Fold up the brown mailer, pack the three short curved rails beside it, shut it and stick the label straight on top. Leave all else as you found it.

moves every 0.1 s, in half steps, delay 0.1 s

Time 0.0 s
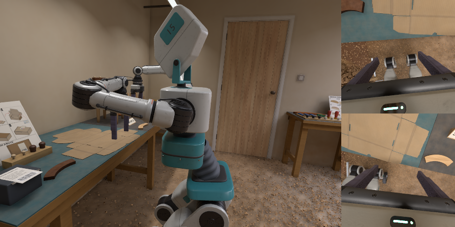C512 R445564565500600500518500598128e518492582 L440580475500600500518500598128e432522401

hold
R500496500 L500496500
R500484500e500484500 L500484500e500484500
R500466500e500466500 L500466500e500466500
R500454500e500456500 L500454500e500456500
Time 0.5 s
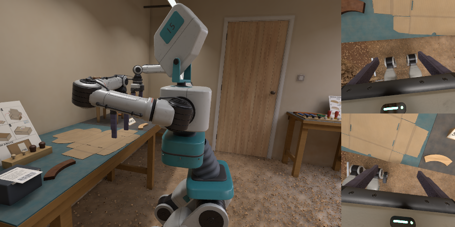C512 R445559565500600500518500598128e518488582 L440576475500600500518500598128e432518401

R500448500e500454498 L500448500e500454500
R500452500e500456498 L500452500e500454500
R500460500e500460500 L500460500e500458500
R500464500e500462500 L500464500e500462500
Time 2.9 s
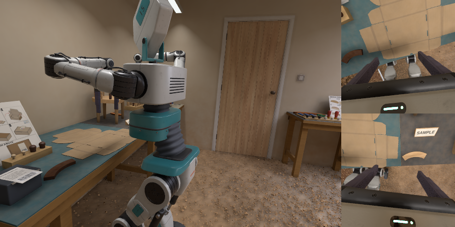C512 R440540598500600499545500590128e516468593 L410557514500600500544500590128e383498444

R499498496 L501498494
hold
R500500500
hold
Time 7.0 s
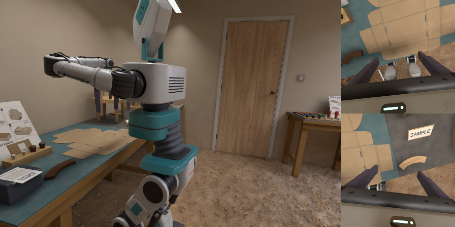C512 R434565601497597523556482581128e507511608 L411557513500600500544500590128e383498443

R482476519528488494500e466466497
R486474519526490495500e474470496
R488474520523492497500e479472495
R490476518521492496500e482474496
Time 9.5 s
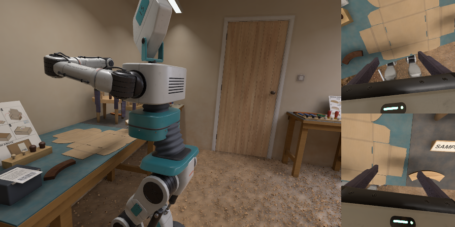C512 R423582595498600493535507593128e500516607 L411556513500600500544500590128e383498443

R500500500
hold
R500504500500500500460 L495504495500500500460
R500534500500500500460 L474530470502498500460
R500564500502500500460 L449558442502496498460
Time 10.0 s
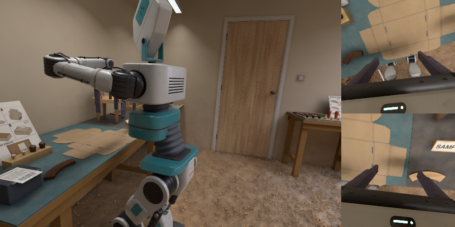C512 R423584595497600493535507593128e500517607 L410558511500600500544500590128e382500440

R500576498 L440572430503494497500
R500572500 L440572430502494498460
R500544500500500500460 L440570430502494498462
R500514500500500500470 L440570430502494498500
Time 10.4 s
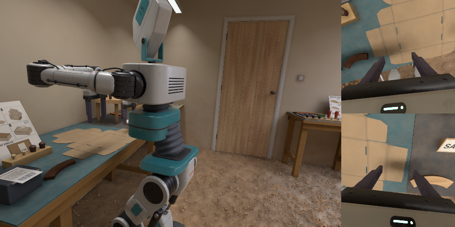C512 R424599595498600494535507594079e499522606 L397573496501600503540497591070e379510418

L441576432502496498500e509530412
L446580437504496501500
L449584442502494500500
L454584447502494498500
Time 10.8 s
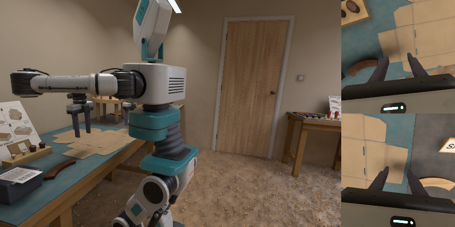C512 R423600595498600494535507594060e499522606 L384591481502600506537494593061e382518401

L472552467
L492516490
hold
hold
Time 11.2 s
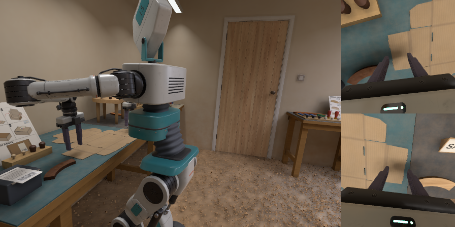C512 R423600595498600494535507594060e499522606 L379600475503600507535493593061e383521397

hold
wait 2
L500498500
hold
hold
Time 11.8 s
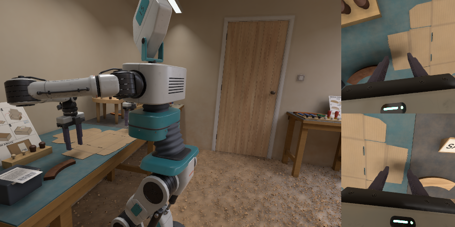C512 R423600595498600494535507594060e499522606 L379600475503600507535493593061e383521397

hold
R500536498 L500536500
R502568498 L500570500
R500560498498500502500 L500562502
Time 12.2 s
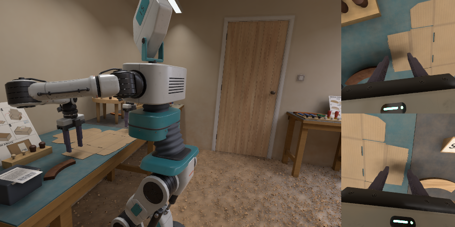C512 R424607595498600494535507594060e499525606 L379607475503600506535493593061e383524398

R497532495 L501532504502500500500
R495512487 L505512513
R493506478 L509506523500500500500
R493502478510500494500 L511502523491500504500e488498545
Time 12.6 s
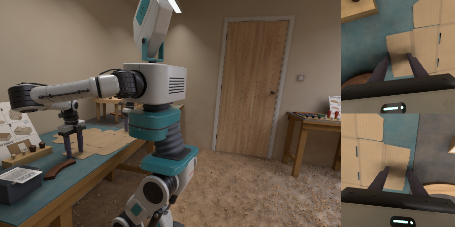C512 R423611593497600494535506594061e497527605 L380611477502600505535494594062e383526401

R492496482521500490500 L503496513480500508500e484490562
R475492464522502493500e441496487 L477492501480504508500
R457492444518504494500e423498479 L450492487482506506500
R449494436514504493500 L439494481484508507500
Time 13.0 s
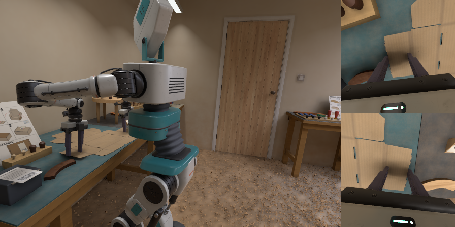C512 R419609589505599513537486592062e485526602 L374609474495599487536514592062e380523410

R450494436516504493500 L444494486484508507500
R463488445525502489500 L471488504475504511500
R475482456532500484500 L499482522466502515500
R479480456530498486507 L514478538468502516500
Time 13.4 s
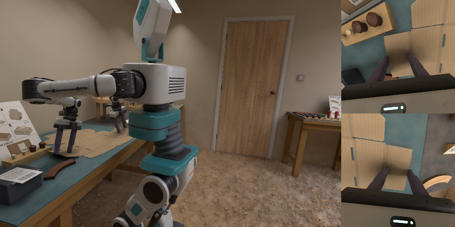C512 R413606581517592536537460584063e466526593 L366606471486592464536539585064e379522423

R480480453523496491500 L519478545477502511507
R480492459509496498500 L518488541490504506500
R488506473493498505500 L511504527507502497500
R500522500466498513500 L498518498530502484500
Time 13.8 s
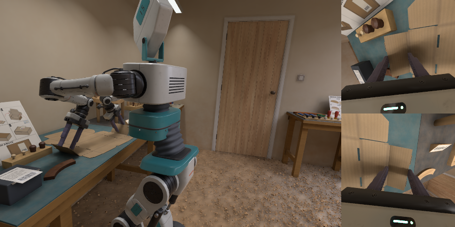C512 R412601577520586547535449579064e457526585 L367601475480586453533551579064e380521437

R509530523446498523500e603494580 L489526477553502475500e487492354
R512522529437498527500 L486518470561500472500e502496331
R517502524443500525500 L495500468555500475500e520498343
R547478498466500517500 L536478465536500485500e526490379
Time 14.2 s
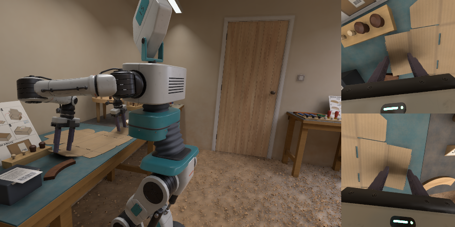C512 R414604583505599510539489591060e481525601 L365604468496599489539512591061e381520404

R575466457482500508500 L582466473520500492500e525486415
R576476424489500506500 L605476496511500494500
R559500406489500504500 L610500522510500494500
R530524400489502502500 L596524547510500494500
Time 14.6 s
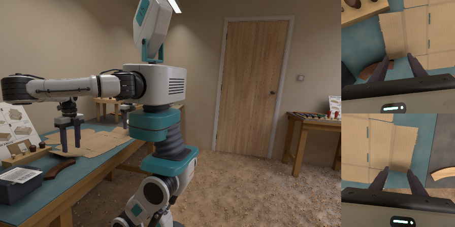C512 R430601566498600498539503592060e496524606 L389601469500600503540497592061e385520392

R506536405489502502500 L573538559509500496500
R498526442 L541526540505500497500
R498510481 L514508513
hold
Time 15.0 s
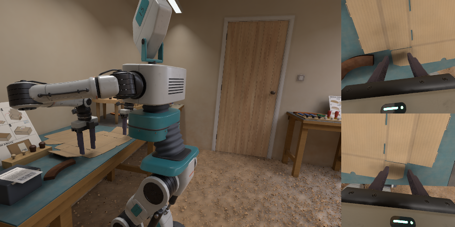C512 R430605555497600494540506592060e491528604 L396605476502600506540494592061e383524399

R500500500498500500500 L498500500
hold
hold
hold
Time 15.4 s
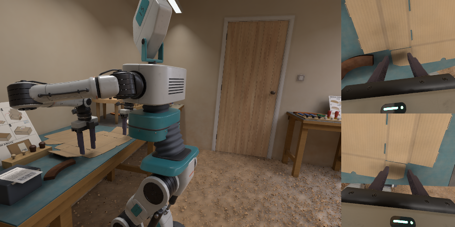C512 R430605555497600494540507592060e492528604 L396605476502600506540493592061e383524399

hold
hold
L498502500
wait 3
R500516500e500498500 L504516501
R500530500500498502500 L505530503500498498500
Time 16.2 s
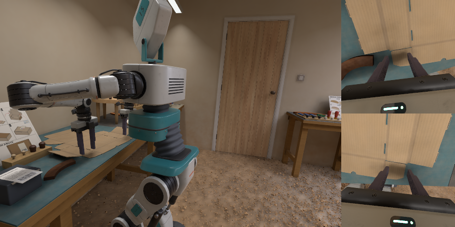C512 R430606555497600494540507592060e492528604 L396606476502600506540493592061e383525399

R498532498 L503530505502500498500
R499526496498500502500 L501524504504500499500
R495512487 L504512511
R491508477500500500500 L508508520498500500500
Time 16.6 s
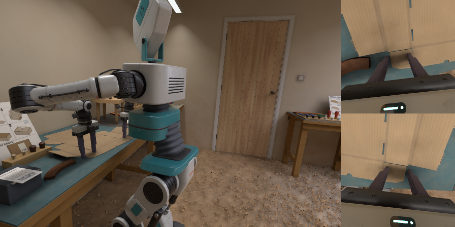C512 R430611555496600493539508592061e491530603 L397611477503600508539492592061e383527400

R491502476510500494500 L509502523489500504500
R494496482521500490500 L508496518479500510500
R494490482529500488500 L508490518473500512500
R492486480532500486500 L510486521470502514500e491488607
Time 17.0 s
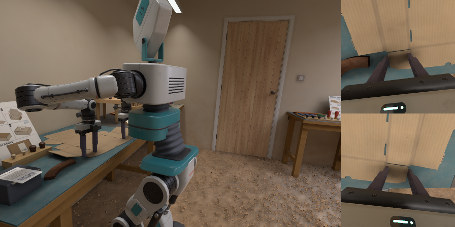C512 R429610553503600508539492591062e478531598 L397610478497600492539509592062e380527416

R491484476525498489500 L511484525477502509500
R489480473513498495500 L512478527487500505500
R488478471504498499500 L514476530495500503506
R489484473495498503500 L512484527504502499500
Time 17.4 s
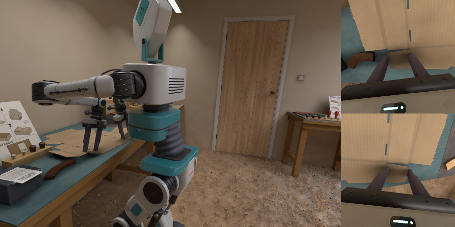C512 R428605551512595529538468587063e465530591 L398604480488595471537532587064e380524432

R498508491475500511500 L504510509525502489500
R506532510457500519500e604502559 L496532491545500481500
R508534512455498521500 L494532489547500480500
R504522509461498518500 L497522493538500484500
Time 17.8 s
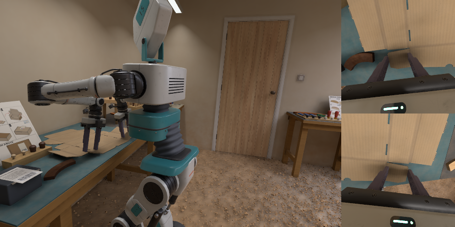C512 R429608553504599511539488591061e481530600 L397608478496599490539511592061e380526411

R503516507473500512500 L499516496525500489510
R500514502484500507500 L498514498513500495500
R496508491 L503508507507500497500
R493500484 L507502514500500500491
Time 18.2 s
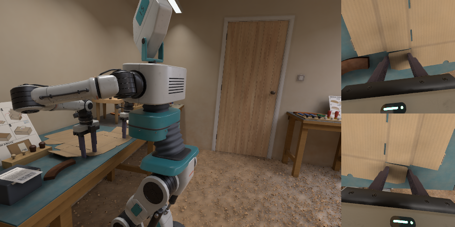C512 R430611554497600493539507592060e490530603 L397611478503600507539492592070e383528401

R492488482507500497500 L507488516491500502500
R493470484511500494500 L507472516489500504500
R491456477500500500500 L509456524502500500500
R487450466484500507500 L515448536518500494500
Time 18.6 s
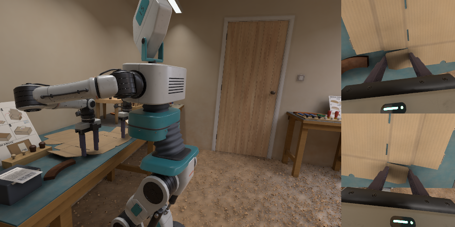C512 R428605551499600499540501592062e485529602 L398605480501600501539499592062e381525407

R483454455475498511500 L521452545525500489500
R478462448475498511500 L522462552525502489500e501490488
R477476448475500511500 L523476554525500489500
R475490445475500511500 L525490555527500489500
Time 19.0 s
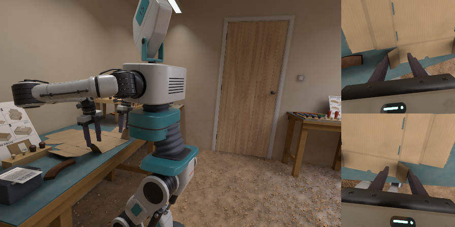C512 R425597542492598484538518591060e487528603 L402597489507598516539482590060e381524405

R477508446471500512500 L525508555529500488500
R477520446468500514500e520524500 L522520552532500486500
R482536459473500512500 L517536543529500488500
R486546470477500509500 L514546532523500491500
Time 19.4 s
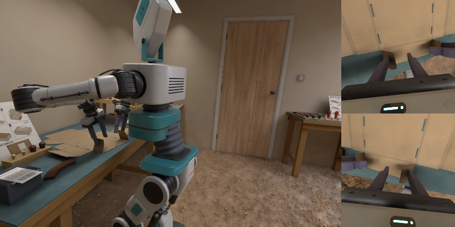C512 R420599530484591463536541584060e490534602 L407599501516591538536459584060e384531401

R493542484484500507500 L507540516514500493500
R497524493 L503524507
R498498498504500499500 L502498502496498501500
R500478498512500492500 L500478500487500505500
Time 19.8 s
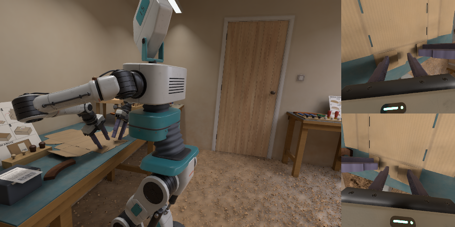C512 R419605528481588457534547581060e491537601 L408605504519588543534453581060e385535401

R503460507518500492500 L495460493482500508500
R507452516524500491500 L493452484477500509500e482456537
R508446518529500488500 L494446482473500512500e481448551
R498446518530500486500 L486446489470500514500e483448562
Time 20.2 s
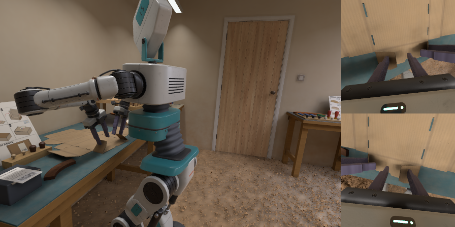C512 R420595530488596473537529588060e482530600 L407595501512595528537470588060e381526410

R461466530521500490500 L451466510477500509500e489464553
R422492549511500494500 L411492526489500504500e496484538
R416512568507500497500 L392512515493500503500
R429520583507500497500 L391522495493500503500
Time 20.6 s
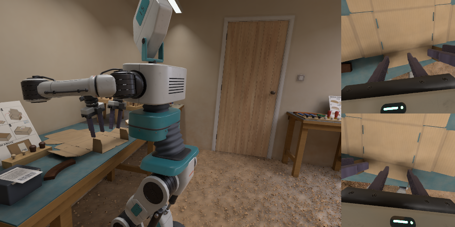C512 R406591540493599484539517591060e471526596 L390591504507598516538483591060e379521418

R439524593507500497500e487494493 L393526483493500503500
R442526596506500499500 L393528477495500505500
R444526598508500500500 L391528474495500505500
R445530594508500500500 L393528477493500505500
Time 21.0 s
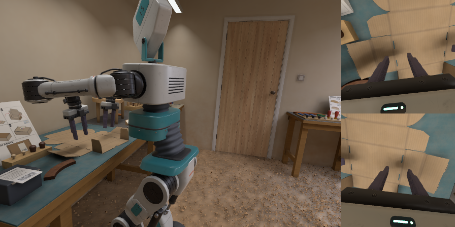C512 R395596559496599488539513591060e467526593 L369596500506599512539487591060e379523419

R444540586508500500500 L401540485493500505500
R447548572509500498500 L414548492495500505500
R468534542 L449532497
R491514512 L484512499499500504500
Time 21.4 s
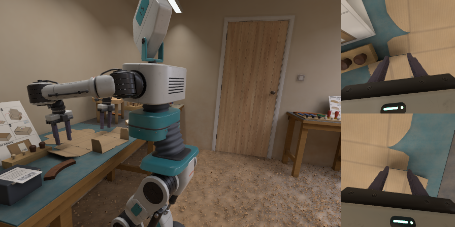C512 R383605576498600493539507592060e459528586 L349605496504600507539492592060e380526426

hold
hold
L500500502
hold
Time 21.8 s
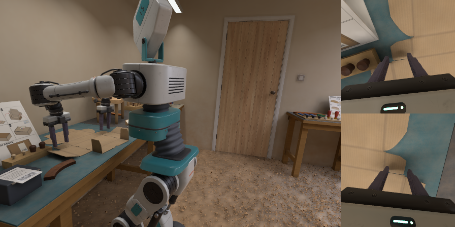C512 R383605576497600494539507592060e459528587 L349606496503600507539493592060e380526425

R498508500 L499506504e498494508
R494524501500502500500 L494522509500502500500
R494532499 L494530511
R496528499498502502500 L499528506
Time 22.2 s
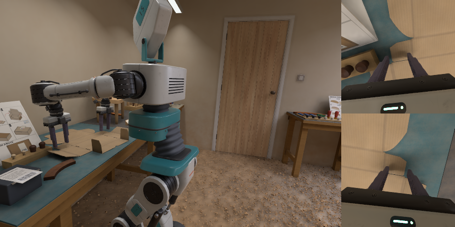C512 R382609576497600494540507591060e458531585 L348609498503600507540493591060e380527428

R496518491 L502516509502500500500
R492508482 L506506518
R489504475505500497500e483492484 L509504523496500501500
R492498480516498493500 L508498518484500507500
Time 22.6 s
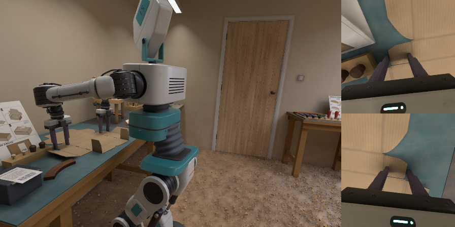C512 R381611575497600495541506591061e456531583 L348611499502600506540494592061e381528432

R492490482525498489500 L508490518473502512500
R492488480532500486500 L510486521468502516500
R489484475529500488500 L511484523473502512500
R488480473521498490500 L513480525480502508500
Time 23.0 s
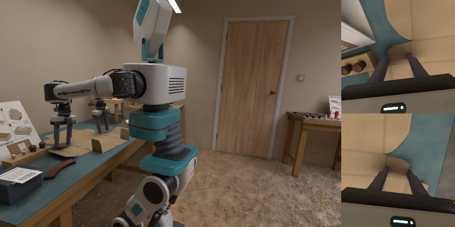C512 R381609574508598518541480589062e447527573 L348609500492598482539520590062e384525448

R486478468509498496500 L514478530489502506500
R487480466502498498500 L516480532498502502500
R492498480487498505500 L510496521513502495500
R502524500466498515500 L500524498534502485500
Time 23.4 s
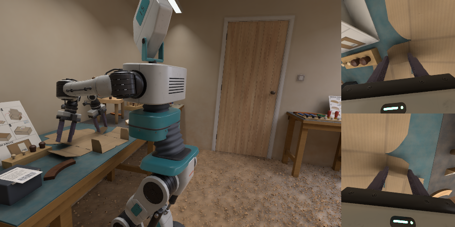C512 R380603572512595528539469587063e444525570 L349603503488595472538531587063e386523453

R506538511455498519500 L495538487545502479500
R504530509457498519500 L498530489543500481500e478520395
R503518505468500516500 L499518494532500484500e488512432
R502516502479502510500e526510522 L498514498521500490500
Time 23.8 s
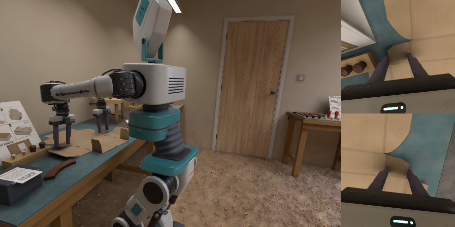C512 R381610575498600498540502592060e456530583 L348610499501600502540498592060e380527432

R498512498489500506500 L502512502511500496500
R494504489 L506504511504500499500
R494494482502500498500 L507494516496500501500
R492480480510500494500 L508478518489500504500
